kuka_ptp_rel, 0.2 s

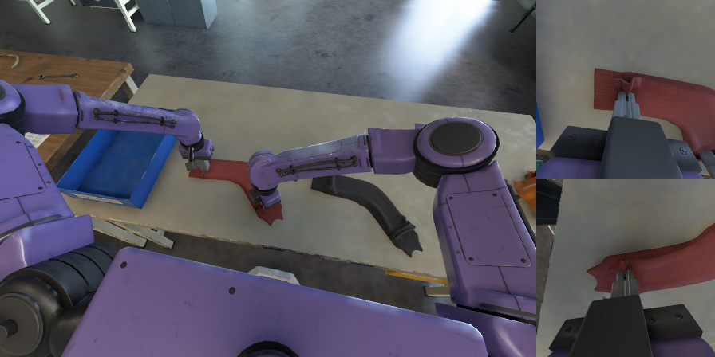R joints 97 1 62 97 -65 -73 -18, 370 73 842, 0 0 -100, 75 66 0, 3. L joints 122 50 26 106 -61 -58 61, 469 320 843, 0 0 -100, 12 -99 0, 3. Torso joints 767. Base. Head 12 60. Camera 115 13 1466, 49 10 -87, 20 -98 0

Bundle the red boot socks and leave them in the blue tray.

R: PTP_REL {A1 0.89, A2 0.92, A3 -0.62, A4 2.87, A5 -1.57, A6 1.02, A7 1.78}
R: GRIP(43.3)
L: PTP_REL {A1 0.94, A2 1.45, A3 -0.97, A4 0.37, A5 -1.01, A6 0.14, A7 -0.73}
L: GRIP(43.4)
